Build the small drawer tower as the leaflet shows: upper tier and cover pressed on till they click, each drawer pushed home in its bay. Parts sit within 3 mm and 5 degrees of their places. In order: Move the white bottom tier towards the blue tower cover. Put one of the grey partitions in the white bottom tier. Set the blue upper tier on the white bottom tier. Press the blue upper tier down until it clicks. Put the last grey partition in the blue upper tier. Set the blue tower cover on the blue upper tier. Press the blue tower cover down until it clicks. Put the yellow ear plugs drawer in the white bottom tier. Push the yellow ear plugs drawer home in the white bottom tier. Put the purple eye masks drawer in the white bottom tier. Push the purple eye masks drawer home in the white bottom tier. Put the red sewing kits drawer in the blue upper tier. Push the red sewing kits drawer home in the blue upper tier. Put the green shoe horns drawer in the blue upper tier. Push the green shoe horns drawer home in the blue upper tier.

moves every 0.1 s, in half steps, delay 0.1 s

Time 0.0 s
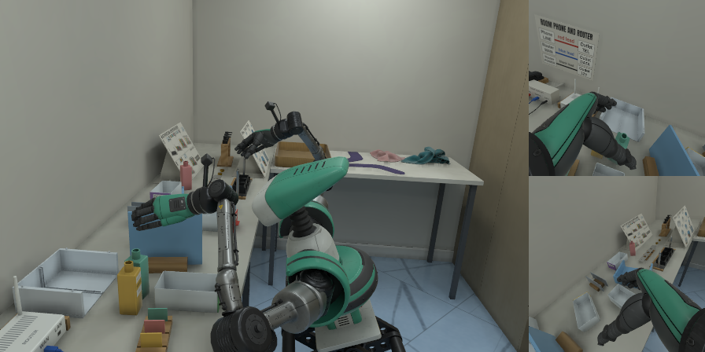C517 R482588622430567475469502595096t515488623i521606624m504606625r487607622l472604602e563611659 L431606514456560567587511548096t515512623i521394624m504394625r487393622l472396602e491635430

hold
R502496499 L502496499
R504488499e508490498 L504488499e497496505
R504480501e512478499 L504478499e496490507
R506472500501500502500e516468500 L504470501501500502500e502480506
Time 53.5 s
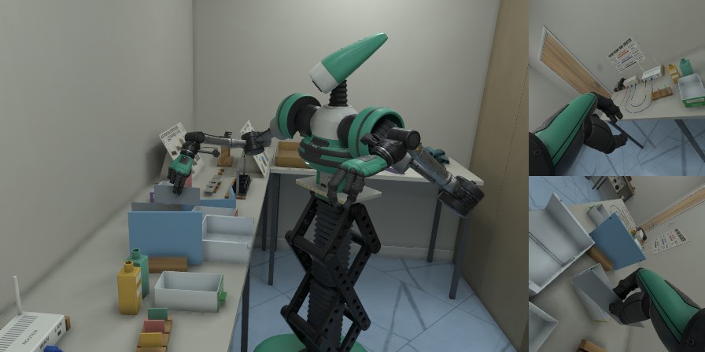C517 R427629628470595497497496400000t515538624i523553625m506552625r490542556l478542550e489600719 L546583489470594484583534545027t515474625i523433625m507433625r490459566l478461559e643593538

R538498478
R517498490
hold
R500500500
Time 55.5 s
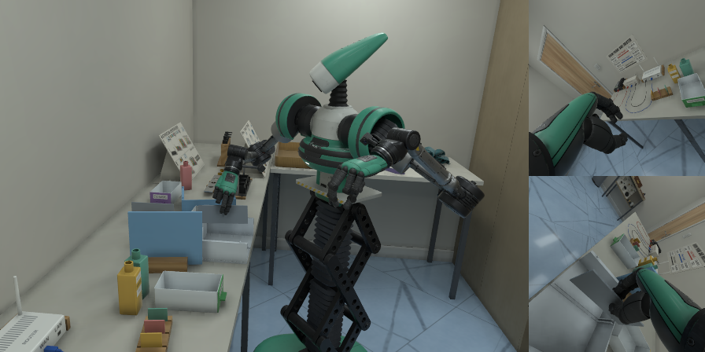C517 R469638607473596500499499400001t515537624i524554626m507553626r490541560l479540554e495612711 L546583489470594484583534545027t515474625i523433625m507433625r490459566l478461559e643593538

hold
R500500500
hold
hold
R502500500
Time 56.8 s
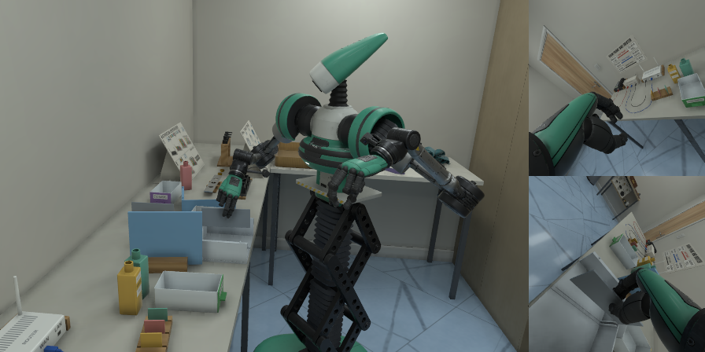C517 R470640607470595497496495400001t515537624i523554625m507553626r490541560l479540554e499613714 L546583489470594484583534545027t515474625i523433625m507433625r490459566l478461559e643593538

Rm499497498l500500501
hold
hold
hold
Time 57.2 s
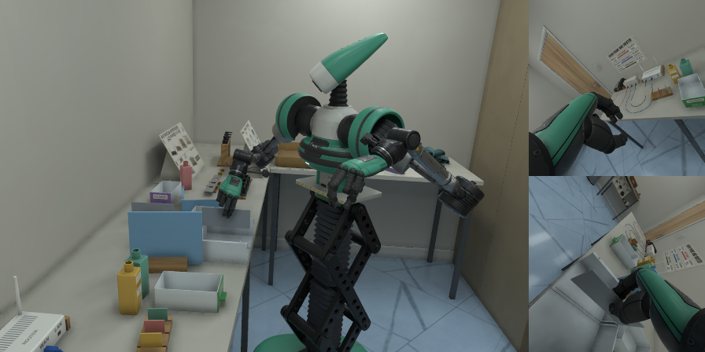C517 R470640607470595497496495400001t515537624i523554625m506553625r490541560l479540555e499613714 L546583489470594484583534545027t515474625i523433625m507433625r490459566l478461559e643593538

R502500500
R502502500
R502506500
R500510502
R500510502
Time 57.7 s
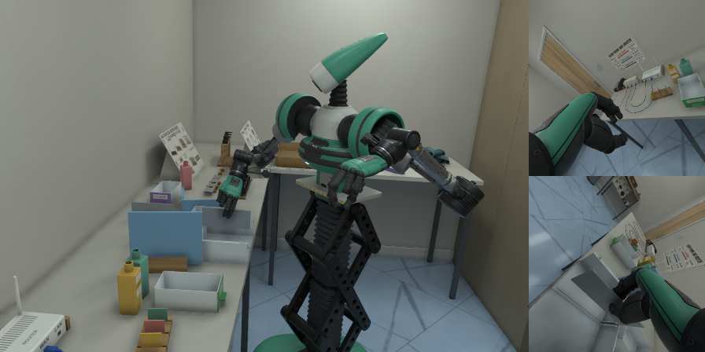C517 R470641607470595497496495400001t515537624i523554625m506553625r490541560l479540555e500613714 L546583489470594484583534545027t515474625i523433625m507433625r490459566l478461559e643593538

R500508504
R500506504
R500506504
R500508502
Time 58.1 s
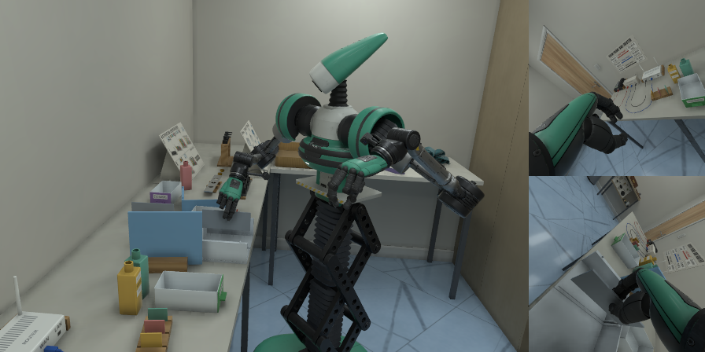C517 R470643608470595497496495400001t515537624i523554625m506553625r490541560l479540555e500613715 L546583489470594484583534545027t515474625i523433625m507433625r490459566l478461559e643593538

R500510500
R500510498
R500506498
R500502498
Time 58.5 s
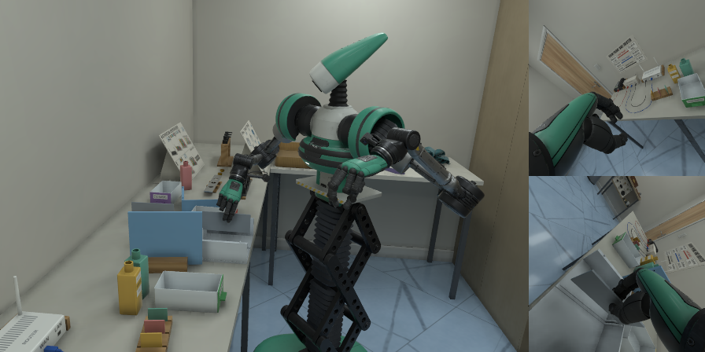C517 R470645608470595497496495400001t515537624i523554625m506553625r490541560l479540555e501613715 L546583489470594484583534545027t515474625i523433625m507433625r490459566l478461559e643593538

hold
hold
R500510502
R500522502
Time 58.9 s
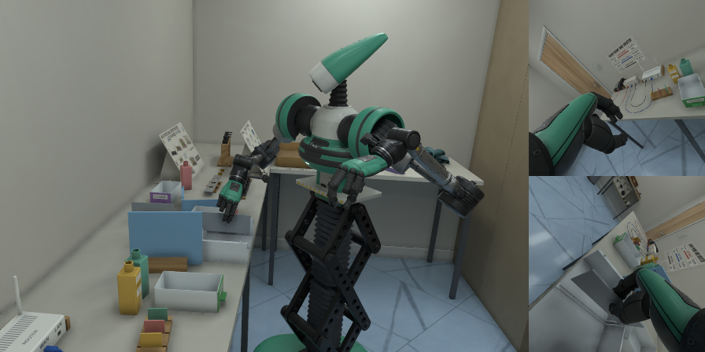C517 R470646608470595497496495400001t515537624i523554625m506553625r490541560l479540555e501613715 L546583489470594484583534545027t515474625i523433625m507433625r490459566l478461559e643593538

R500538502
R500546502
R500544502
R498536502
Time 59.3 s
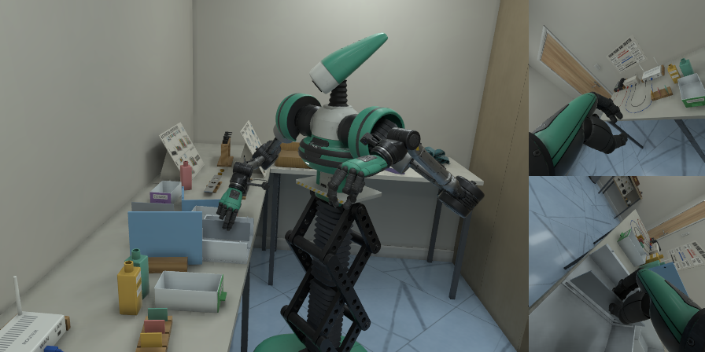C517 R470655608470595497496495400001t515537624i523554625m506553625r490541560l479540555e504614716 L546583489470594484583534545027t515474625i523433625m507433625r490459566l478461559e643593538

R496526500
R496518500
R498512500
R500512502
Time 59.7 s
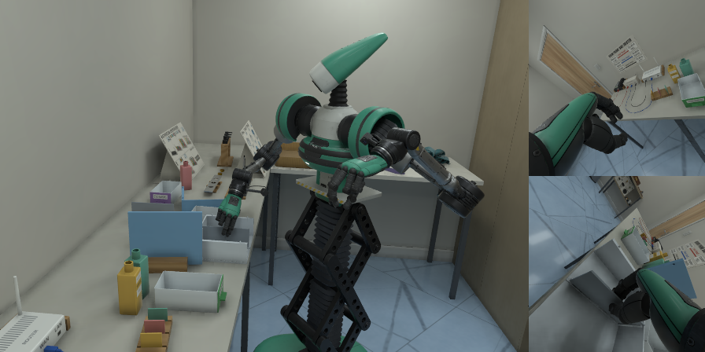C517 R469659608470595496496495400001t515537624i523553625m506553625r490541560l479540555e505615715 L546583489470594484583534545027t515474625i523433625m507433625r490459566l478461559e643593538

R500510502
R500510502
hold
hold
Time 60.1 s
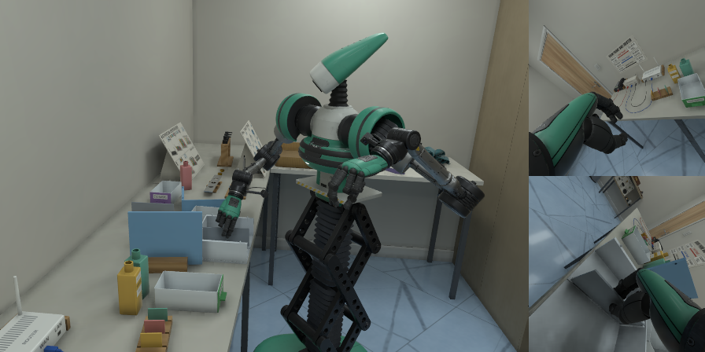C517 R469660608470595496496495400001t514537624i523553625m506553625r490541560l479540555e505615715 L546583489470594484583534545027t515474625i523433625m507433625r490459566l478461559e643593538

hold
R500500502
R500496502
R500494500
R500492498
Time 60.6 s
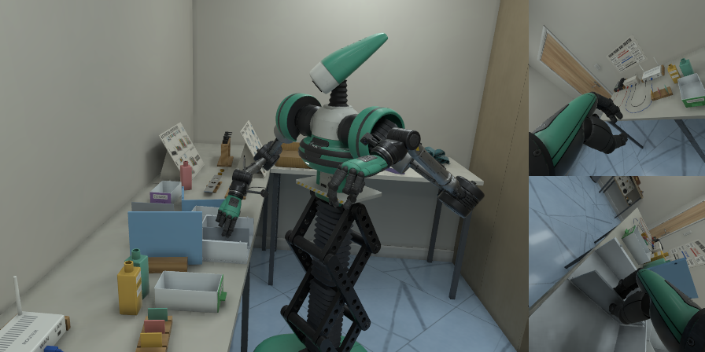C517 R469660608470595497496495400001t514537624i523553625m506553625r490541560l479540555e505615716 L546583489470594484583534545027t515474625i523433625m507433625r490459566l478461559e643593538

R498498498
R498504498
R500508500
R500510500
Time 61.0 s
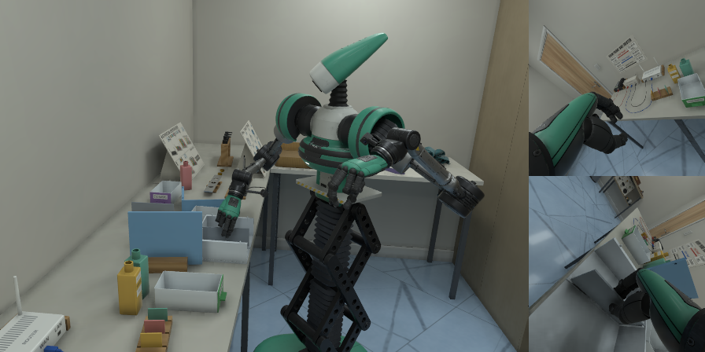C517 R469661608470595497496495400001t514537624i523553625m506553625r490541560l479540555e505615715 L546583489470594484583534545027t515474625i523433625m507433625r490459566l478461559e643593538

R500508500
R500506502
R500506502
Rt502504499m500498500
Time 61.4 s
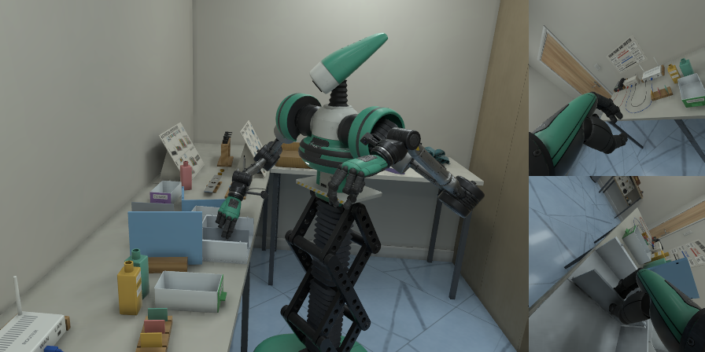C517 R469661608470595496496495400001t514537624i523553625m506553625r490541560l479540555e505615715 L546583489470594484583534545027t515474625i523433625m507433625r490459566l478461559e643593538

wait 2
Rt501502499i500499500m500499499
R500502502t499500500i500499500m500500499
Rt500499500i500501500m500501500
Rt500498500i500502500m500502500
Rt500497500i500503500m500502500
R500500500t500497500i500503500m500503500
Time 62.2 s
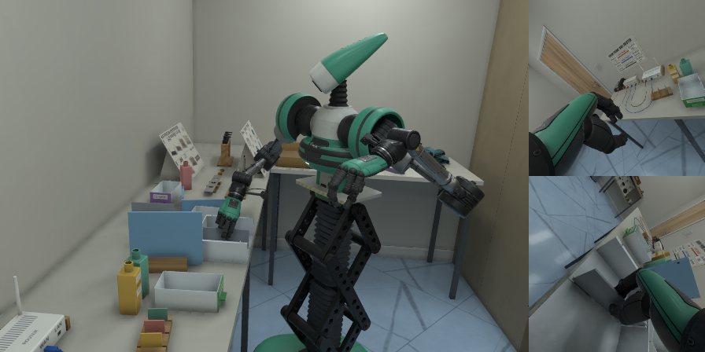C517 R469662608470595497496495400005t514535624i523556625m506555625r490541560l479540555e505615715 L546583489470594484583534545027t515474625i523433625m507433625r490459566l478461559e643593538

Rt500493500i500508500m500509500r500500502l500500502
Rt501495500l500499502
Rr500500502l501499503
Ri500502500r500500502
